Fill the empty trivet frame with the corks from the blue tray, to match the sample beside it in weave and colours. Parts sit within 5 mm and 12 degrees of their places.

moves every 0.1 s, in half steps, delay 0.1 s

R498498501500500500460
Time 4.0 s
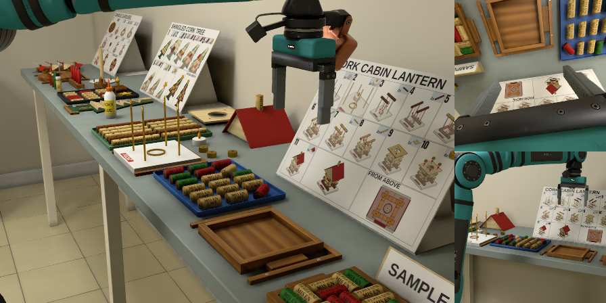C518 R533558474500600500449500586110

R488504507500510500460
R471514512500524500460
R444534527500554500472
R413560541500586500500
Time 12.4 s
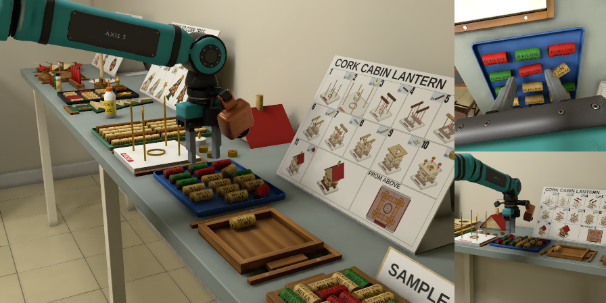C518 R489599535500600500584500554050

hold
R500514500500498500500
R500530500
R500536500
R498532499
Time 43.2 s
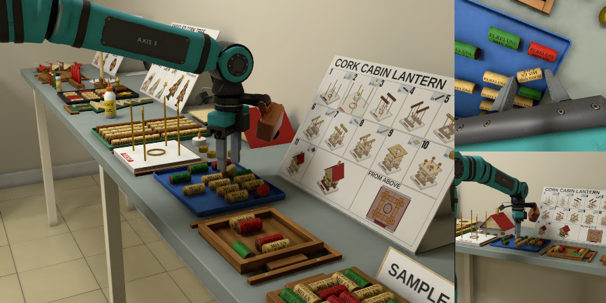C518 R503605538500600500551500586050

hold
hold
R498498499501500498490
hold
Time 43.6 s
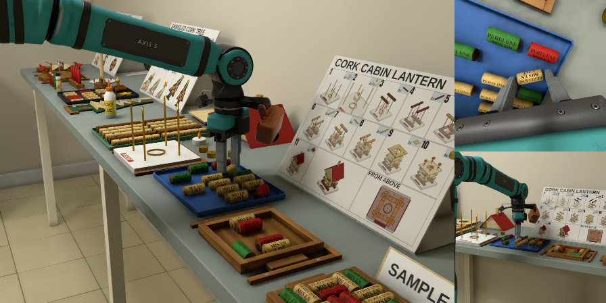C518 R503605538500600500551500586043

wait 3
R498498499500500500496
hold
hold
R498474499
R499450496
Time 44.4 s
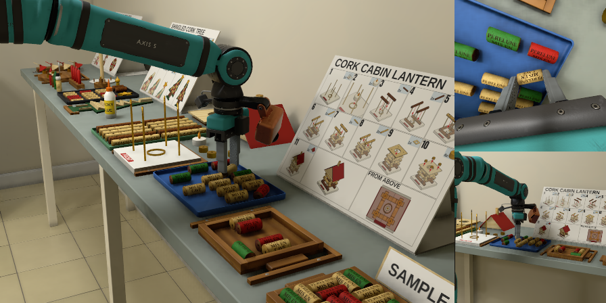C518 R503605538500600500551500586043

R500436479500494500500
R501438452500486500500
R507452406500472500500
R513466364500458500500
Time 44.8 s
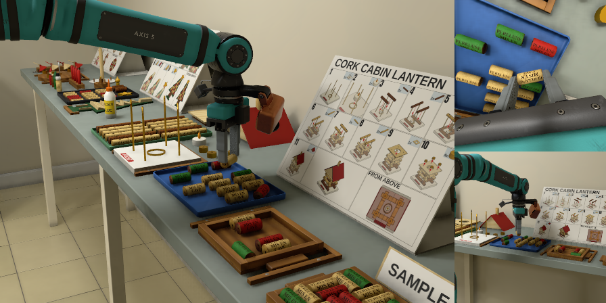C518 R504596533500600500545500589043

R516480334500448500500
R516488319498444499500
R515494315498442499500
R516496311498442499500
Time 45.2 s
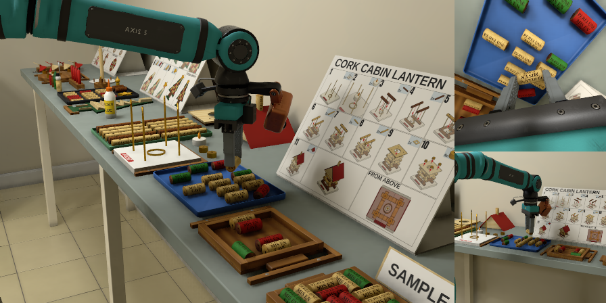C518 R506594510500600501523499597043

R516498311498442499500
R516500311498442499500
R516500311496442499500
R515500313496442499500
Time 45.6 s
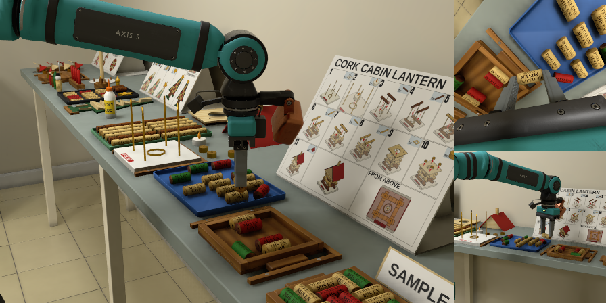C518 R509593482500600502492498600043

R515508321496444499500
R513516337498450499500
R511522370498460499500
R507520406498470499500
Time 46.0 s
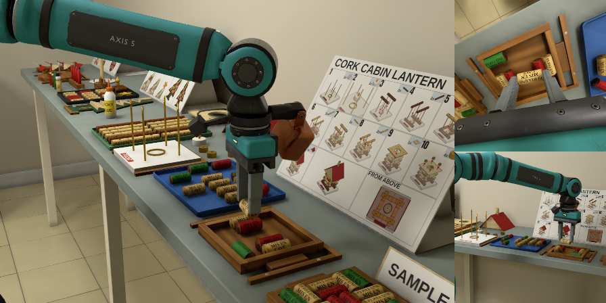C518 R512595455500600501464499593043

R502512444
hold
hold
hold
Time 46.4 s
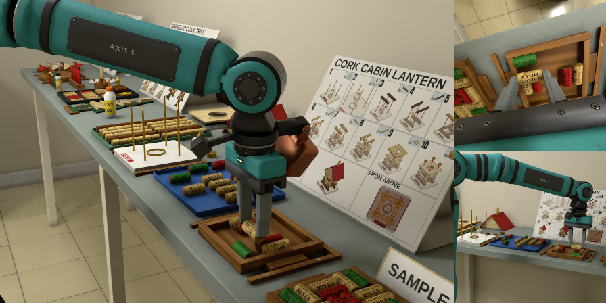C518 R512597445500600500455500589043

hold
R498498499
R498500499
R498514499
R498530499
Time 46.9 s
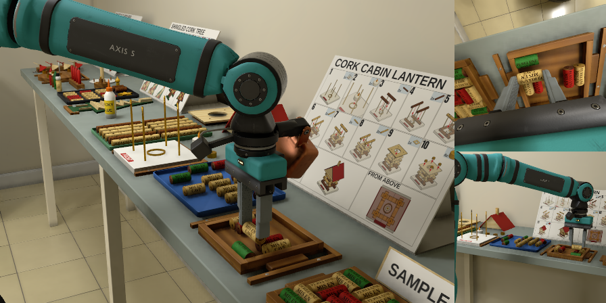C518 R512598445500600500455500589043

R498538499
R498534499
R500522500
R498514499
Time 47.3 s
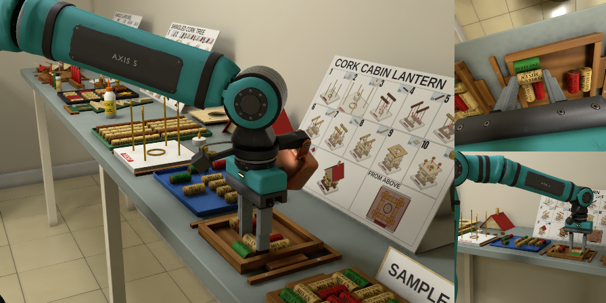C518 R513604445500600500455500589043

hold
R498502499500500500510
R498498499500500500507
hold
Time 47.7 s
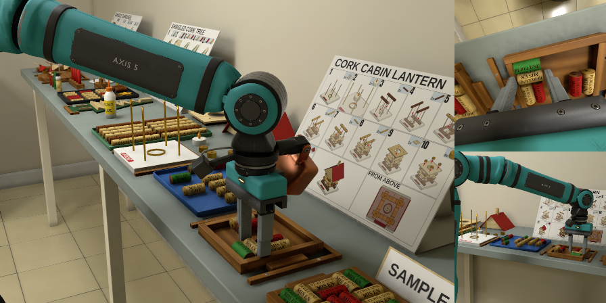C518 R513605445500600500455500589050

hold
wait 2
R498482501
R497468503
R491454518500510500500
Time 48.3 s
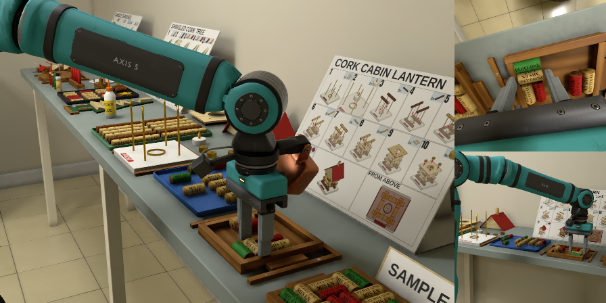C518 R513603445500600500455500589050

R479450542500522500500
R461456582500544500500
R445466622500564500500
R432480647500580500500
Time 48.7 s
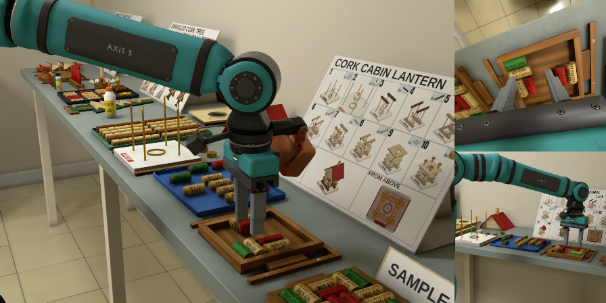C518 R509597455500600500471500596050

R428490660500588500500
R425494662500590500500
R425496663502590501500
R424498665502590501500
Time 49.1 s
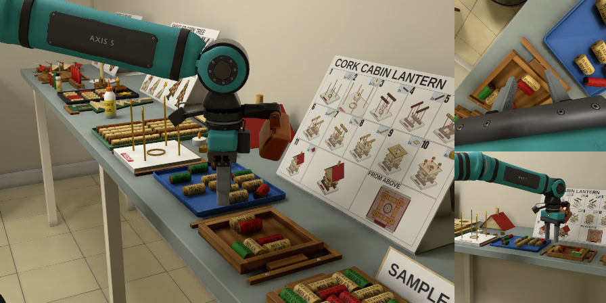C518 R497595482500600499524501597050

R424498665502590499500
R424498665502592501500
R425500663502590501500
R427508656502586501500
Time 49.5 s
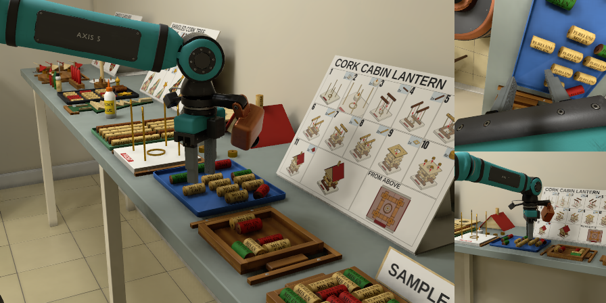C518 R486595507500600499566500575050

R432516645502578501500
R445520615502562501500
R461518584502546501500
R477512550502528501500
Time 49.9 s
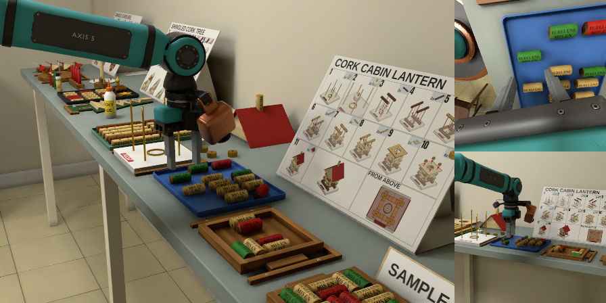C518 R478598524500600499586500551050

hold
hold
hold
hold
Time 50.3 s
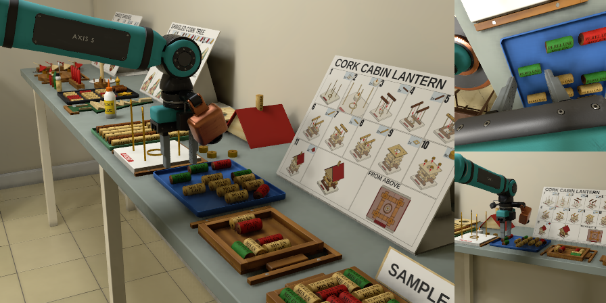C518 R477599527500600500589500546050

hold
R498514499
R498530499
R498536499
R498530499
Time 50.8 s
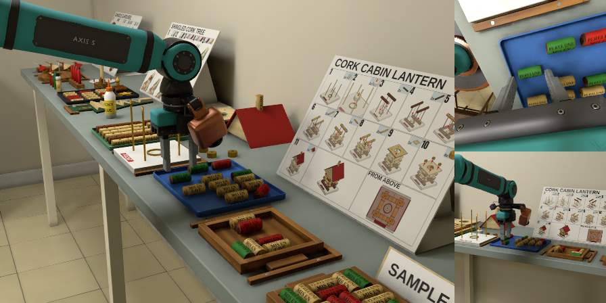C518 R477603527500600500589500546050

R498520499
hold
R498504499
hold
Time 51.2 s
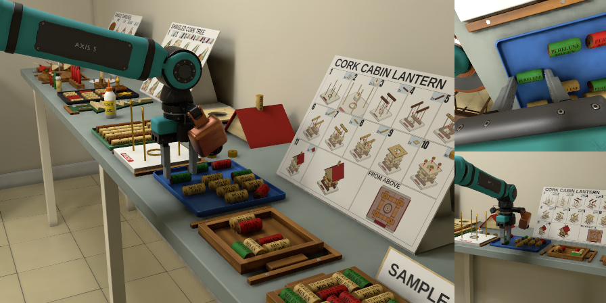C518 R477605527500600500589500546050

R498498499500500500490
R498498499
hold
hold
hold
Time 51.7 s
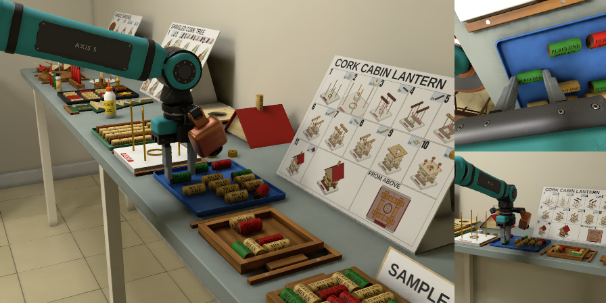C518 R477605527500600500589500546043

hold
R498474499
R499452498500498500500
R509436484500490500500
R525438464500478500500
R554452428500456500500
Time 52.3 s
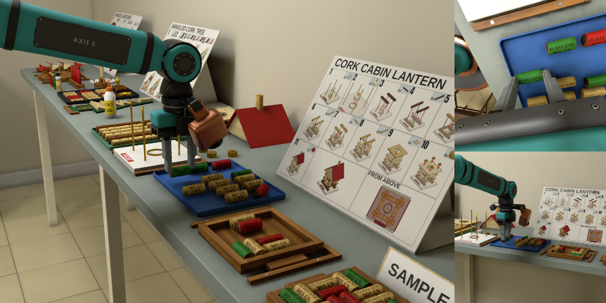C518 R477599526500600500588500548043

R580466397500436500500
R599480371500420500500
R606490358501414498500
R607496354499410498500
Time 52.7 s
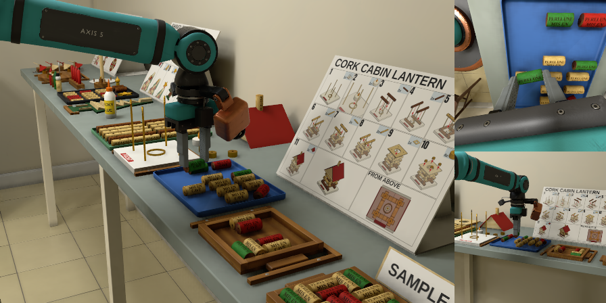C518 R491594508499600501563500578043

R610498353499410498500
R610498353499408498500
R610498353499408498500
R610500353499408498500
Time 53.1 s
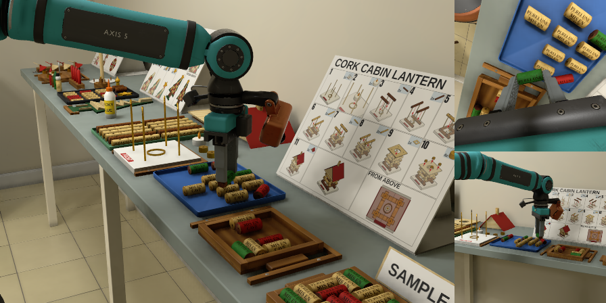C518 R506593489499600501526499597043

R609500355499410498500
R606508360499414498500
R596518372498422499500
R576522397498438499500
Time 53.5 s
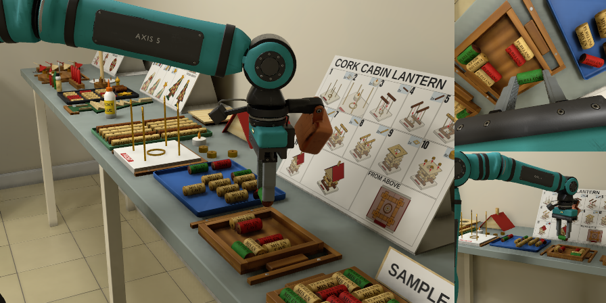C518 R523594467500600501479499598043

R553520426498454499500
R529510457499472498500
hold
hold
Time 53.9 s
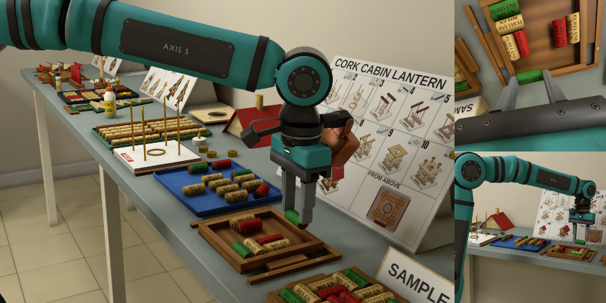C518 R532597456500600501455499589043

hold
hold
hold
R498516499
R498530499
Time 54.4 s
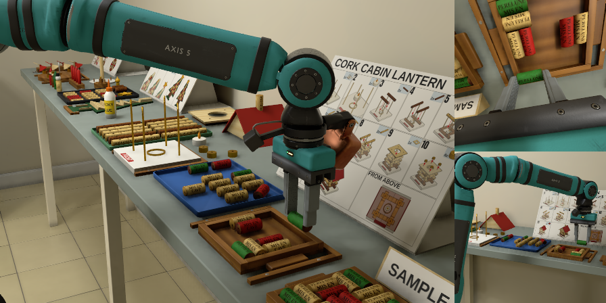C518 R532598455500600501454500589043

R500538500
R500534500
R500524500
R500514500
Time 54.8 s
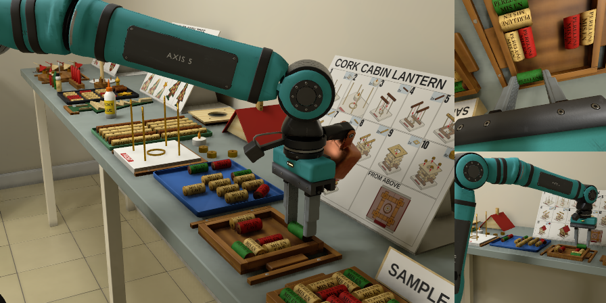C518 R532603455500600501454499589043

hold
R498502501500500500510
R498500501500500500507
hold
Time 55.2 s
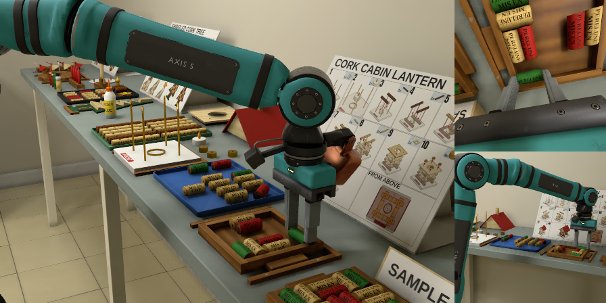C518 R533605455500600501454499589053

hold
hold
hold
R498482499
R498468501498502499500
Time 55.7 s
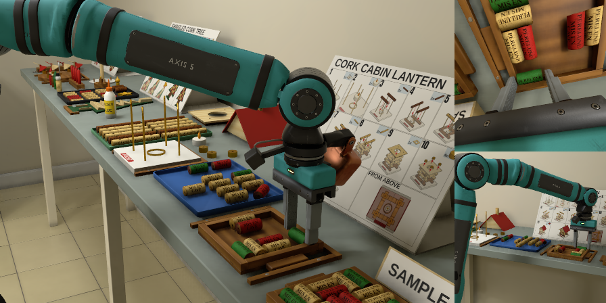C518 R533604455500600501454499589050

R489452517498514499500
R476448539500532500500
R455454576500564500500
R437466609500590500500
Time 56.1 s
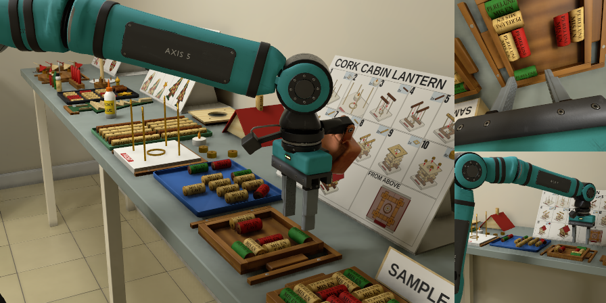C518 R529597462500600500473500596050

R423478634500610500500
R418488645500620500500
R417494647500622500500
R415496646502622501500
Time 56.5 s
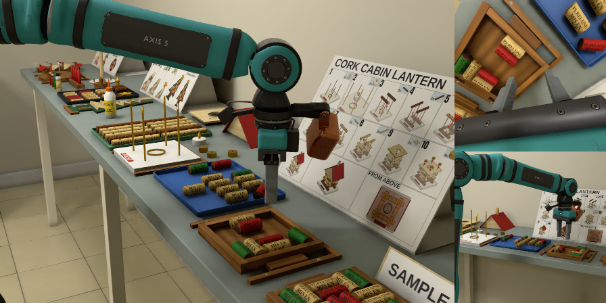C518 R519595480500600500526500596050

R419504641502618501500
R421512635502614501500
R432518618502598501500
R448518591500576500500
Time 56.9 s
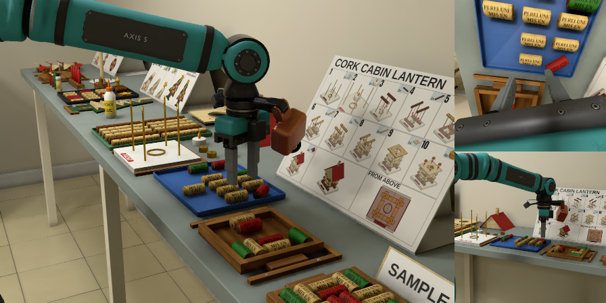C518 R506597503500600500580500560050

R466514559500550500500
R480508532
hold
hold
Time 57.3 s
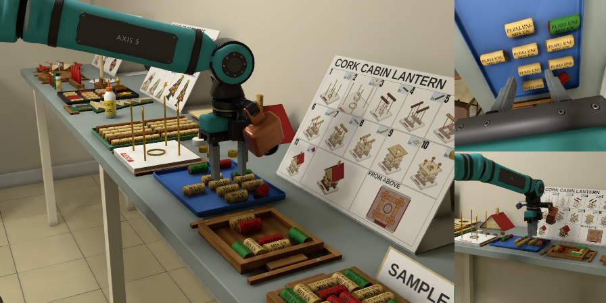C518 R503599509500600500589500546050

hold
hold
R498514499
R498528499
R498536499
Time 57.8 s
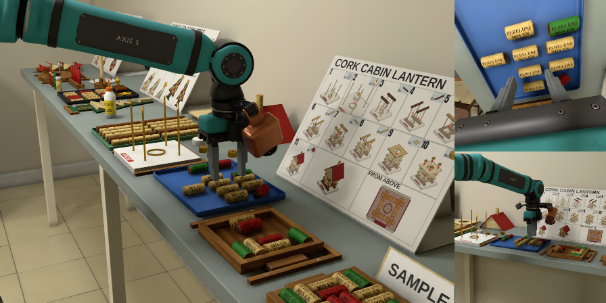C518 R503601509500600500589500546050

R498530499
R498520499
hold
hold
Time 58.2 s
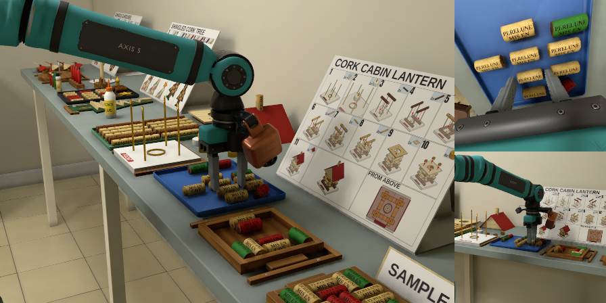C518 R503605509500600500589500546050

hold
R498498501501500498490
hold
hold
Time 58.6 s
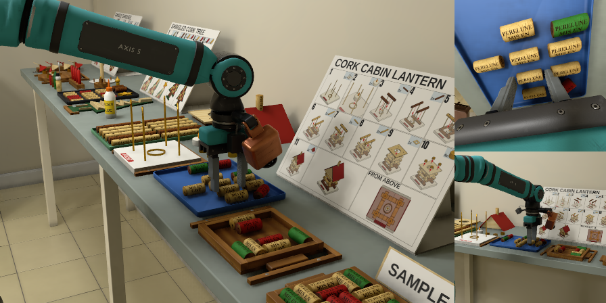C518 R503605509500600500589500546043

R498498499
hold
R498498499500500500497
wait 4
R498474499
R499452498500498500500
R505436483500486500500
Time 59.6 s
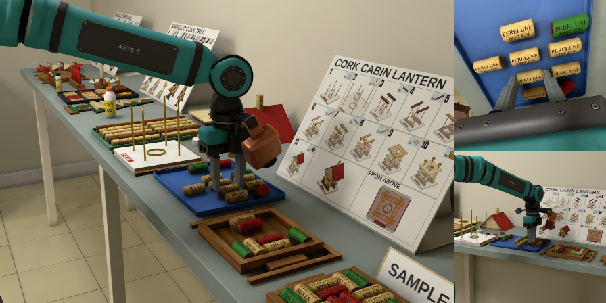C518 R503603509500600500589500546043

R516438461500468500500
R533452424500438500500
R547466391500412500500
R558480367500394500500
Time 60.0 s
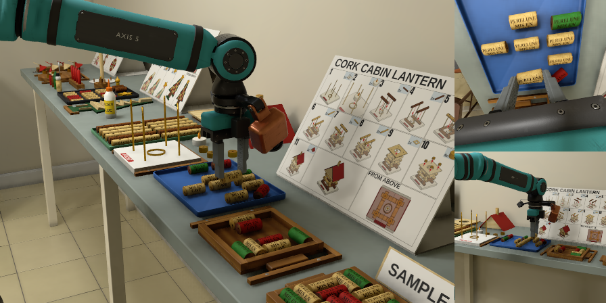C518 R506595502500600500578500562043

R561488355500386500500
R563494350498382499500
R564498346498380499500
R564504348499380498500
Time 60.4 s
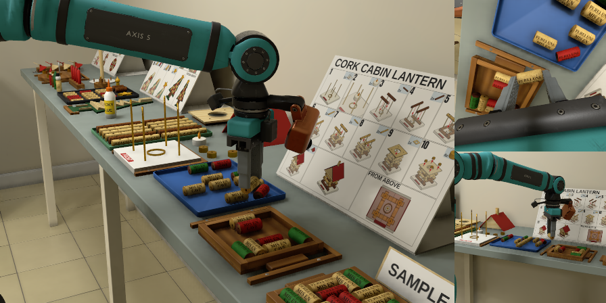C518 R515594481500600501529499596043

R562512354499384498500
R554518374499398498500
R541520404498422499500
R525514436498448499500
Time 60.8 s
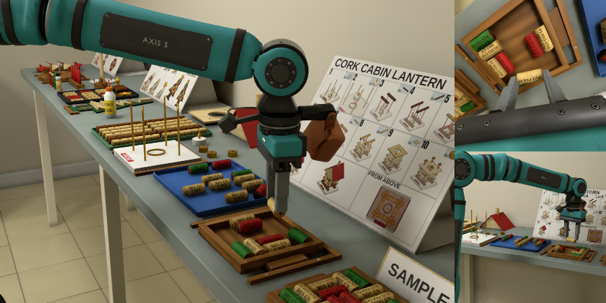C518 R525596459500600501470499596043

R512508466
hold
hold
R498498499500498500500
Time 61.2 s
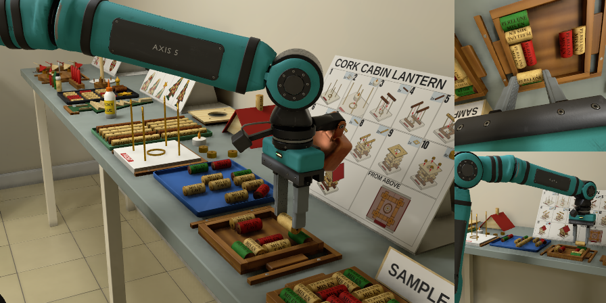C518 R528597453500600500455500589043

hold
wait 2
R498514501
R499530502
R500538500
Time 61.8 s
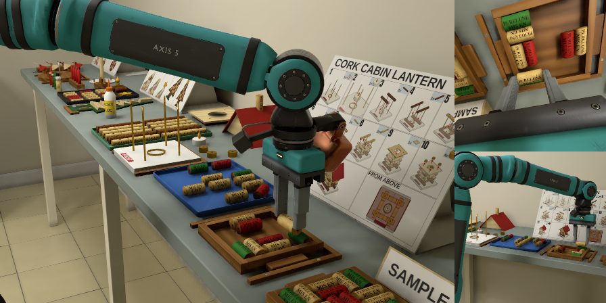C518 R528598453500600500454500589043

R501534498
R499524498
R498514499
hold
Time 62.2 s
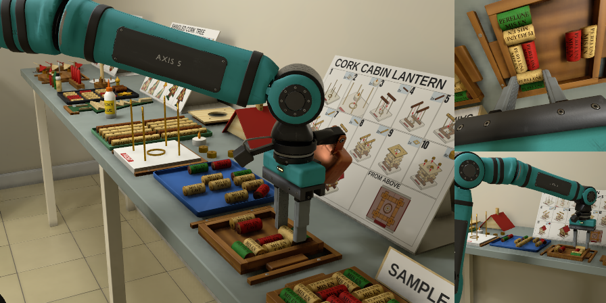C518 R528604453500600500454500589043

R498502501500500500510
R498498501500500500507
hold
hold
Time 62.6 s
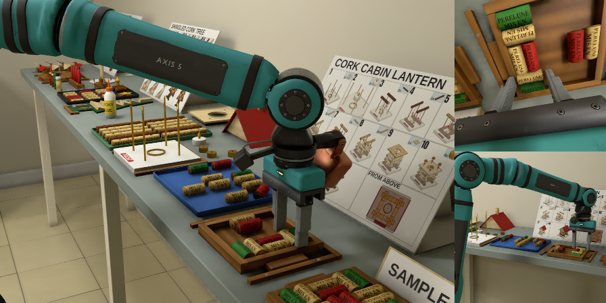C518 R528605453500600500454500589050

hold
hold
R498484499
R497468503
R494454519500512500500
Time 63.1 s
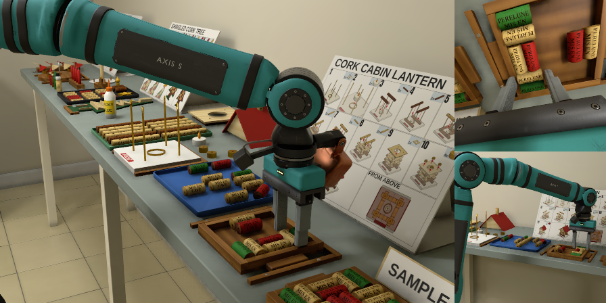C518 R528603453500600500454500589050

R488450547500526500500
R477456593500552500500
R466466636500576500500
R460478665500594500500
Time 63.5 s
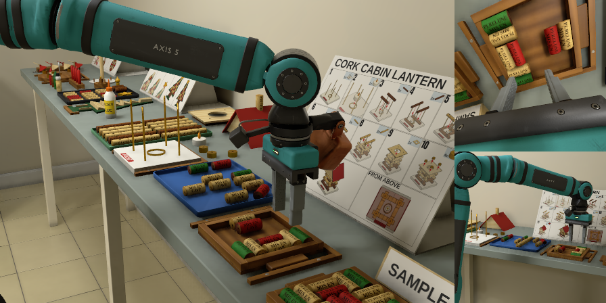C518 R526597464500600500475500597050

R456488679500602500500
R456494685500606500500
R453496686500608500500
R453496688501608498500
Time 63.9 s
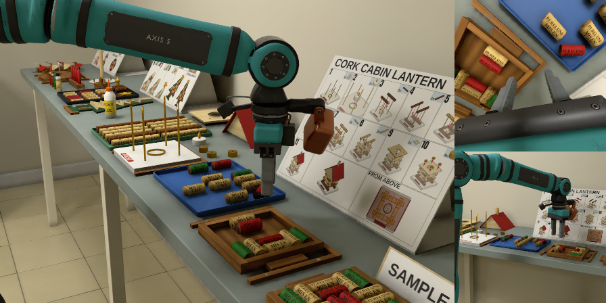C518 R519595495500600499536501593050

R453500686502606499500
R456508677502600499500
R461516662502592501500
R468518630502574501500
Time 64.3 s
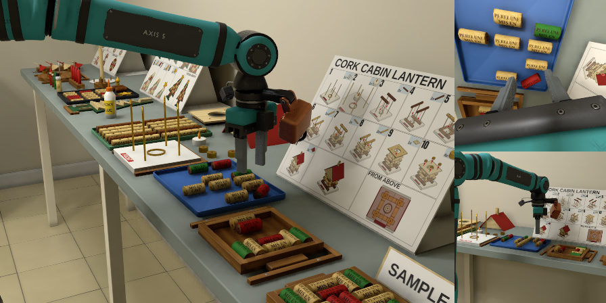C518 R513596519500600499575500567050

R476518595502554501500
R486510556502532501500
hold
hold
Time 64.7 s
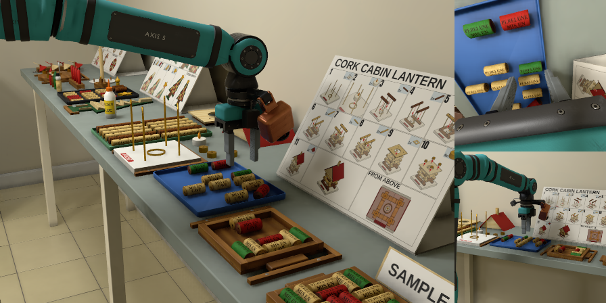C518 R510599531500600500588500547050

R497500503
hold
hold
R498514499500502500500
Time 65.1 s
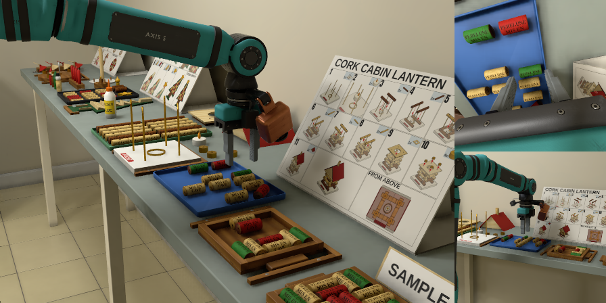C518 R510599531500600500588500547050

R498528499
R498534499
R500530500
R498520499
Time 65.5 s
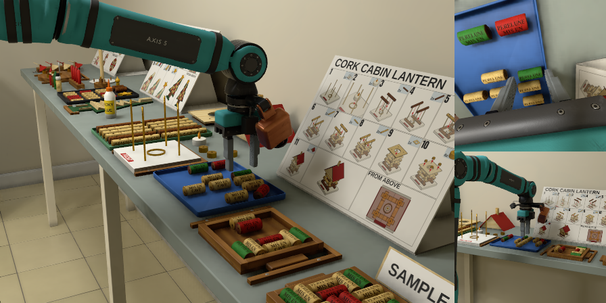C518 R510603531500600500589500546050

hold
R498504499
hold
R498498499501500498490
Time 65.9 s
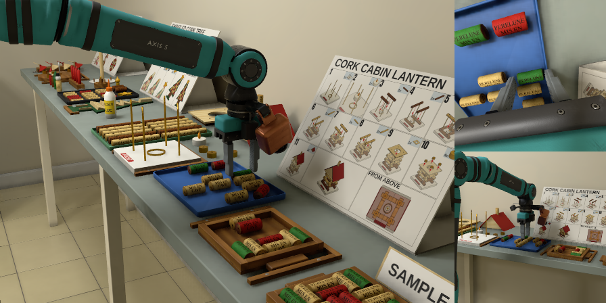C518 R510605531500600500589500546050

R498498499
hold
R498498499500500500500
hold
R498498499500500500497
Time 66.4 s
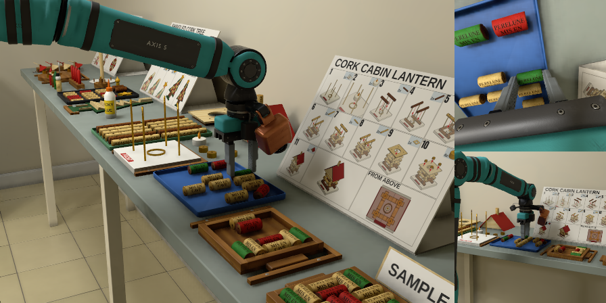C518 R510605531500600500589500546043

hold
hold
R498474501
R497452497500498500500
R495436482500488500500
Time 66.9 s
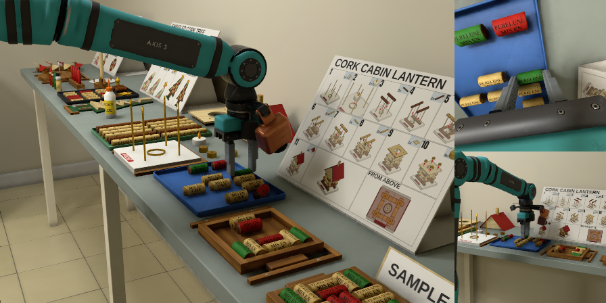C518 R510603531500600500589500546043

R490438457500474500500
R484452418500448500500
R477464381500424500500
R472478354500406500500
